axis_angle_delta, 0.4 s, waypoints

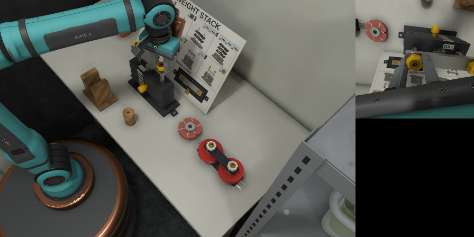R 390 -343 215, 0 0 -100, 6 100 0, 29. Camera -195 -677 1001, 47 22 -85, 43 -91 0

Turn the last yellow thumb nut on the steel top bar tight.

position: 0.0 0.0 0.1; rotation: 0.01 0.00 -1.00 57.1; gripper: 1.8
